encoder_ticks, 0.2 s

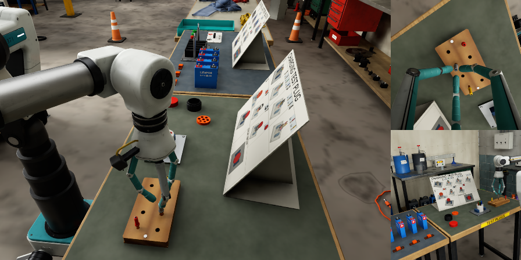R joints 113 62 -107 122 97 -86 -61, 513 -283 80, 0 0 -100, -49 87 0, 16, tips 0 -15 199, 13 7 200, -12 8 200. Torso joints 309. Base. Camera 626 -654 545, -7 80 -59, 100 9 0
3338,2754,829,3436,3156,1074,1355,16,0,-15,199,13,7,200,-12,8,200,309,0,0,2048

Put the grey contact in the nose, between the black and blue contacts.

3322,2754,823,3436,3141,1087,1361,16,0,-14,200,12,7,200,-12,8,200,309,0,0,2048
